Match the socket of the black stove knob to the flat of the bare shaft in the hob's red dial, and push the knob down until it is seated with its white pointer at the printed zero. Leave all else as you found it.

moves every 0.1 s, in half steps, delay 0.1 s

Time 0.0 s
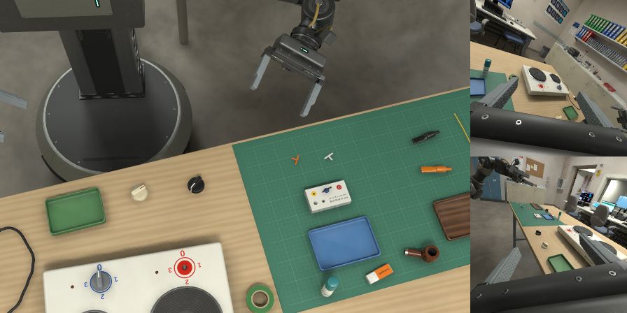C566 R394817411595516474483457411110e274831449 L533796413460516410412465532110e563832514

hold
Le498506492
Le494516475
Le492524463
Le491524457
Le490522454
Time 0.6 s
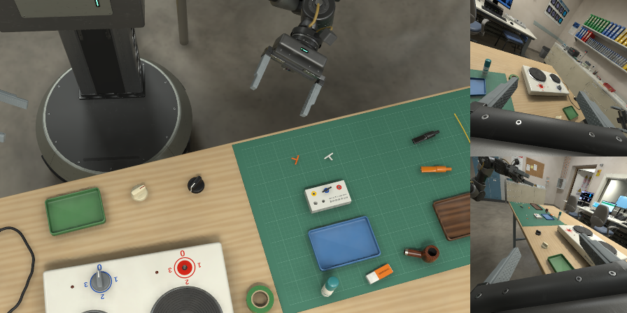C566 R394817411595516474483457411110e274831449 L533796413460516410412465532110e562836508

Le489520453
Le490516452
L498504496505500503460
L493520481518500513460e508484498
L487538468531502522461e519466511
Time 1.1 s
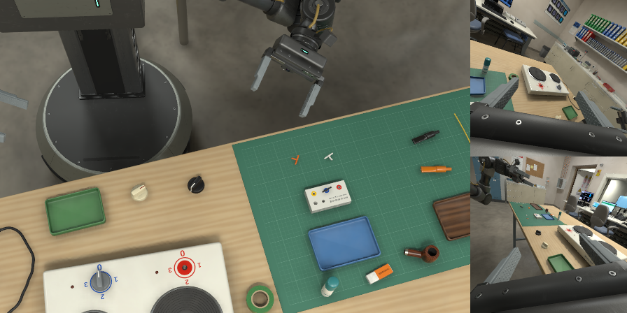C566 R394817411595516474483457411110e274831449 L533798411459519411414459530093e560838499

L482548461538502526500e520458498
L477550458541500525500e519456484
L467550461542500519500e523440481
L462548467542500512500e527426483
L458544477540498503500
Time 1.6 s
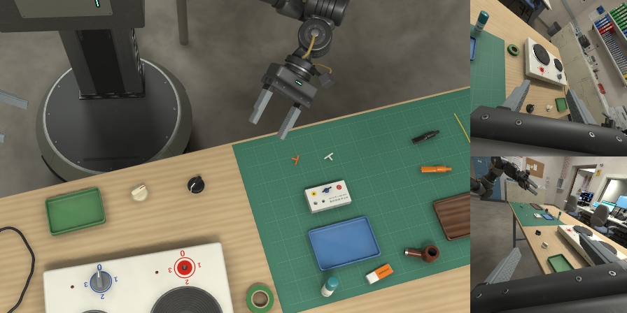C566 R394817411595516474483457411110e274831449 L525811400453542423424436511068e566824496

L458540481536498499500
L462536489529496494500
L469530493523494493500
L471526494520494494500e495480447
L467526492520494491500e487496429
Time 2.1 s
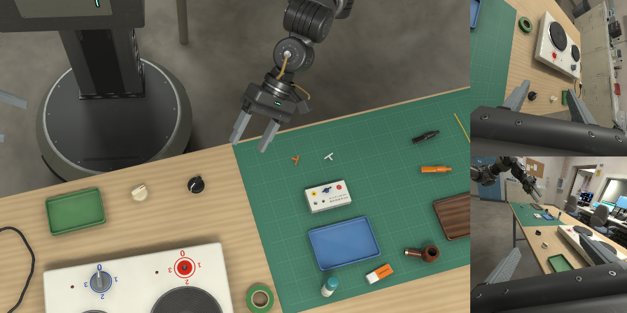C566 R394817411595516474483457411110e274831449 L516820397458563435422438491068e569807489

L464530494520492486500e482492419
L461530495520490482500e483470421
L462528498519488481500e486444438
L465526500516486482500e487426445
Re500500500 L466526502515484483500e479420443
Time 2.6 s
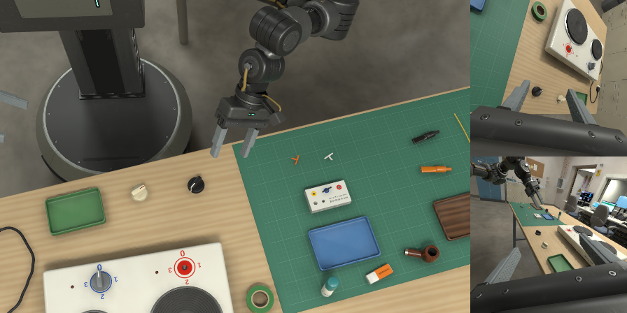C566 R394817411595516474483457411110e274831449 L506828396475578443416454473068e565797470

L466530502514480481500e470414435
L464530501511478478500e455400428
L463530503507474476500e436390416
L465530507506472475500e413388409
L469530509503470476500e389386406
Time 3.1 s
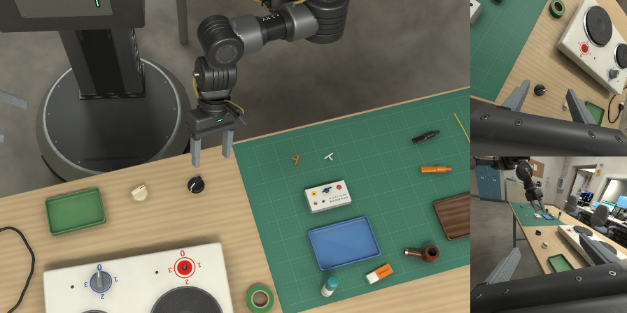C566 R394817411595516474483457411110e274831449 L497836396502585448417473452068e551771450

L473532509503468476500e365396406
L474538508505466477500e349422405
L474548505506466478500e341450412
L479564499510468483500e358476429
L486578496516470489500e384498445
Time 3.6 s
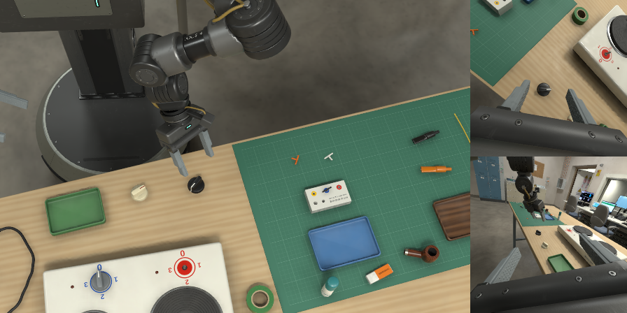C566 R394817411595516474483457411110e274832449 L490848398534584457431491428068e513753427

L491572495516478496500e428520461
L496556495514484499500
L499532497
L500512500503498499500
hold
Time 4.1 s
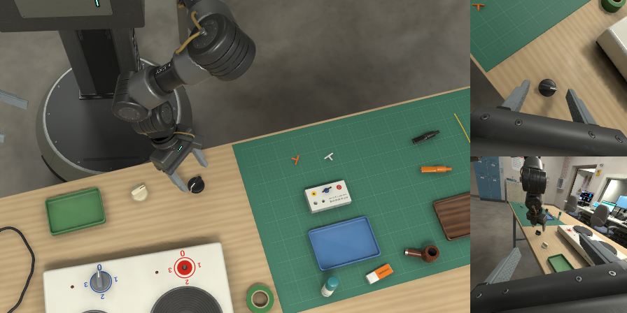C566 R394817411595516474483457411110e274831449 L489860396540587470441500419068e503758420

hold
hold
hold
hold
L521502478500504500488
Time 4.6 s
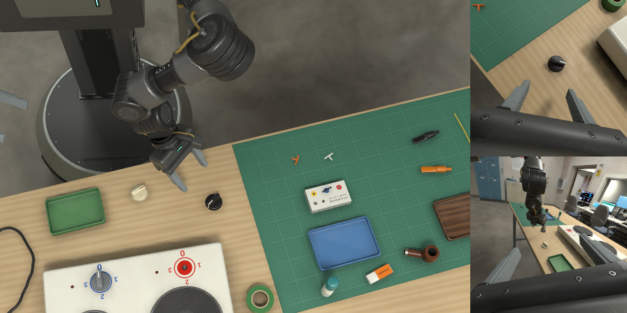C566 R394817411595516474483457411110e274831449 L489860396540587470441500420068e503758420

L542506455500508500500
L552514450499510502500
L546520455499510502500
L529526468
L515530483
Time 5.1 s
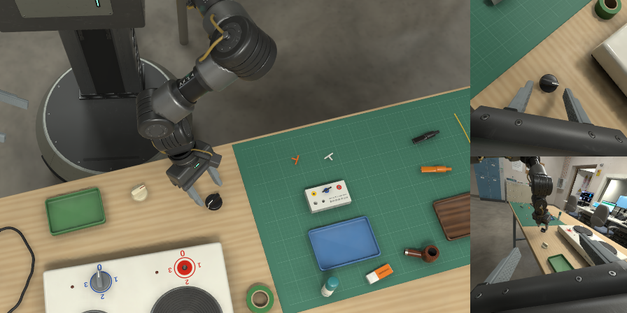C566 R394817411595516474483457411110e274831449 L499864385538587468435500424056e515763423

L505520496
hold
hold
L500500500500500500460
L500500500500500500460
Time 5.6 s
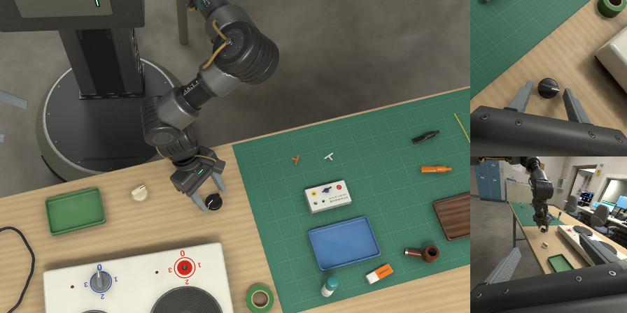C566 R394817411595516474483457411110e274831449 L500867385538587468435500424056e515765422

L500500500500500500460
L500500500500500500460
L500500500500500500460
hold
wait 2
L498476496500520500500
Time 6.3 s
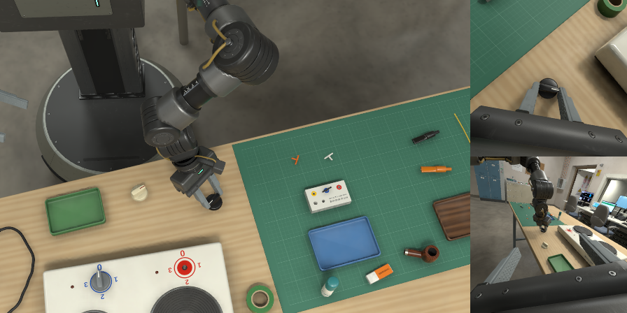C566 R394817411595516474483457411110e274831449 L500867385538587468435500424035e515766422

L495450492500540500500
L495434492500550500500e567470551
L495432492500554500500e577478559
L495440485499558502500e577488561
L492450479499558502500e578510557
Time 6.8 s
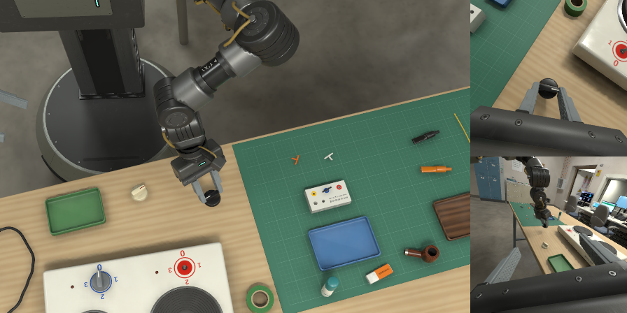C566 R394817411595516474483457411110e274831449 L499853383523587456411500455035e531759435

L492462474500558500500e570524550
L493470470500558500500
L491478464500558500500
L492482463500558500500
L491488462499558502500
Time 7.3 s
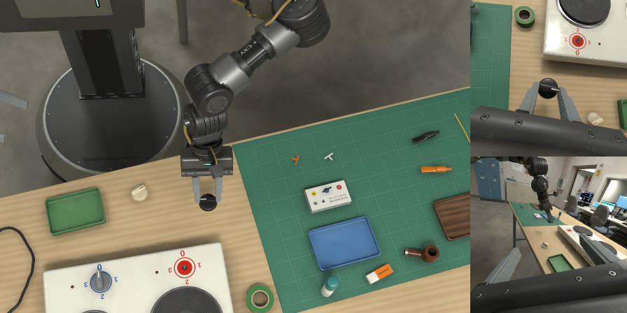C566 R394817411595516474483457411110e274831449 L496844375497587451400500506035e545764445

L491492462499558502500
L492494460499558502500e504508500
L491496457499558502500
L491496457498558499500
L492500460498558499500
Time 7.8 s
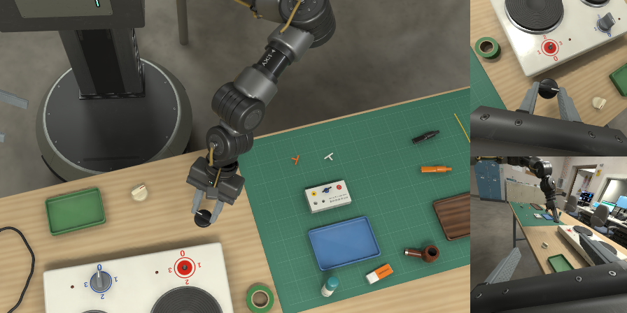C566 R394817411595516474483457411110e274831449 L494843364472587459417499556035e545767444

L493500458500558500500
L495500459500556500500
L493500461498556499500
L493502461498556499500
L496500465500552500500
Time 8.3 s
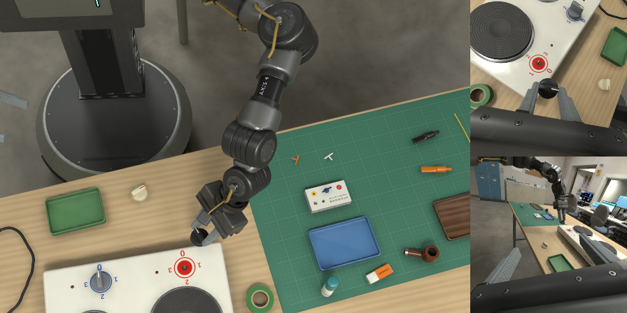C566 R394817411595516474483457411110e274831449 L493843353455587479457500590035e530768430

L497500470500542500500
L497498482500524500500
L499500495500508500500
hold
hold
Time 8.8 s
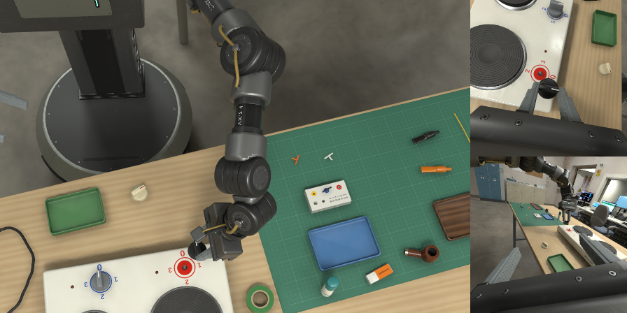C566 R394817411595516474483457411110e274831449 L492843348451587491481499598035e519770423

L485504486
L470508472500502500500
L465510469
L470512472
L483516482
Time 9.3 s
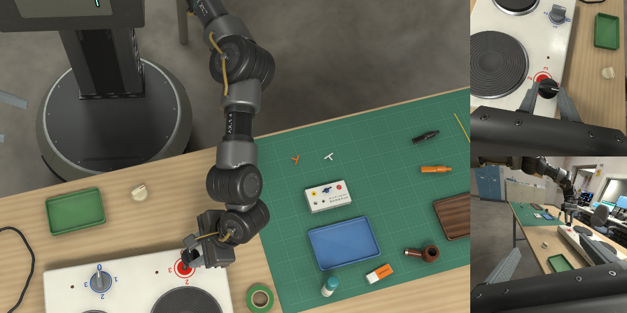C566 R393817411595516474483457411110e274831449 L486844343451587492482499598035e511774418

L493520493
L499516497
L498512499500502500500
L498510499
L499510502
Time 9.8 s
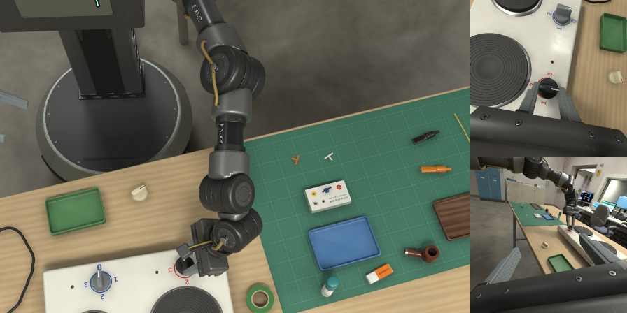C566 R394817411595516474483457411110e274831449 L485848341451587492483499598035e509777417

L501508503500500500500
hold
hold
L499508502
L499514502
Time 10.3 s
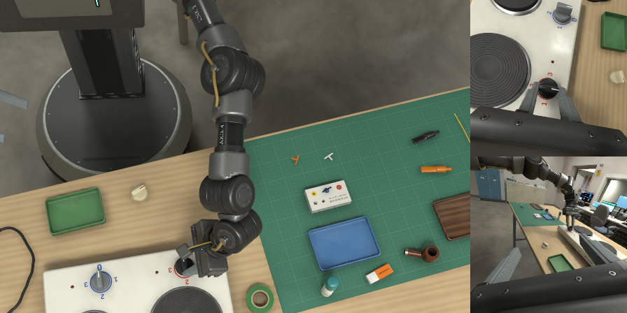C566 R394817411595516474483457411110e274831449 L485849341451586491482500598035e509778417

L499518502501500498500
L499520502
L497524501502500497500
L497526501
L497528501
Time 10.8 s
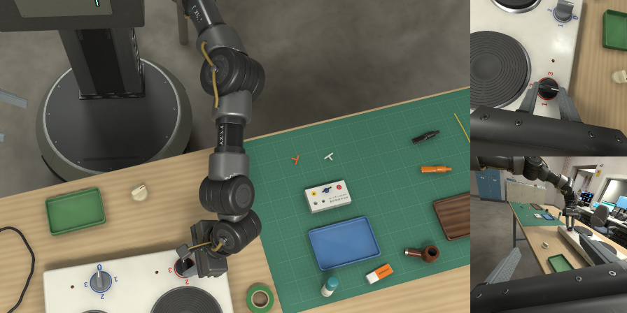C566 R394817412595516474483457411110e274831449 L485851341451587491482501598035e509779416

hold
L499512502503500499500
L501506503502500501500
L501500503
L501498503502500501500
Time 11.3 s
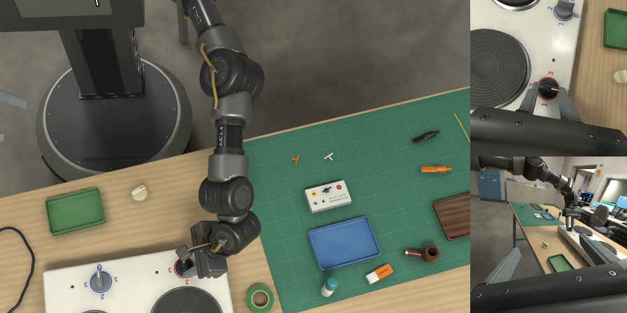C566 R394817411595516474483457411110e274831449 L485852341451587491482500598035e510779417

hold
hold
L501498503500500500514
hold
hold
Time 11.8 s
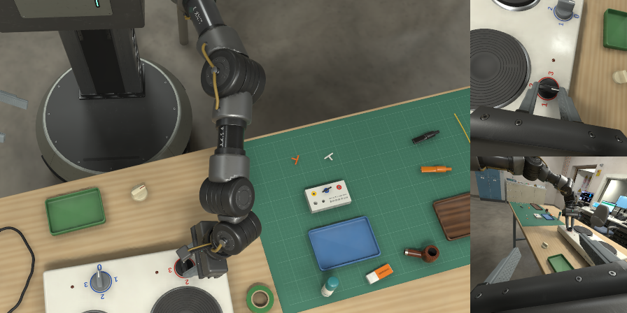C566 R394817411595516474483457411110e274831449 L485852341451587491482500598036e510779417

hold
L503494499500502500521
L515474502
L527450505
L540428508e506466509
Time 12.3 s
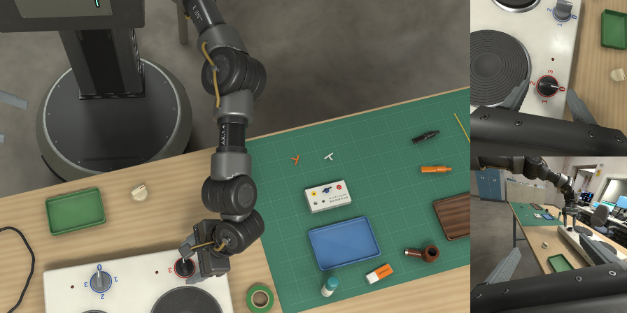C566 R394817411595516474483457411110e274831449 L488846342451587492483500599070e511775418

L546422509
L539430505
L530448504502500501500
L517472503
hold
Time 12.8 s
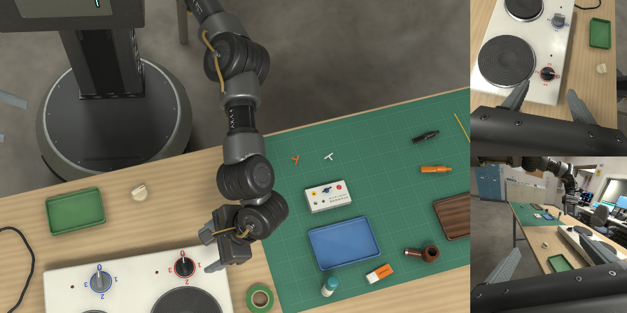C566 R394817411595516474483457411110e274831449 L497831343450586492483499598070e511769419

hold
hold
hold
hold
hold
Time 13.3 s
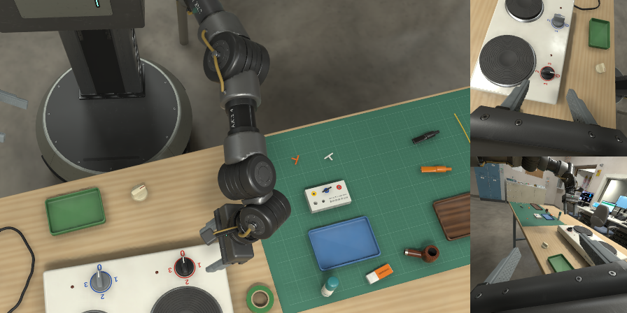C566 R394817411595516474483457411110e274831449 L497831343450586492483499599070e511769419

hold
hold
hold
hold
hold
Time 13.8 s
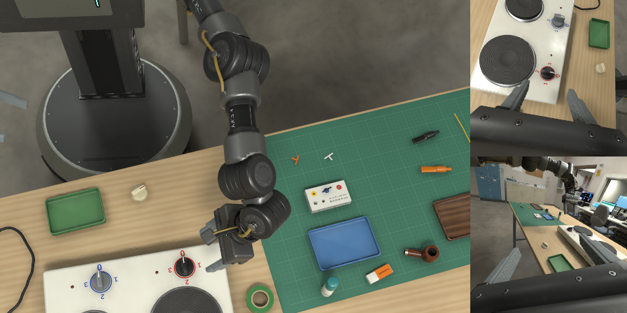C566 R394817411595516474483457411110e274831449 L497831343450586492483499599070e511769419

done
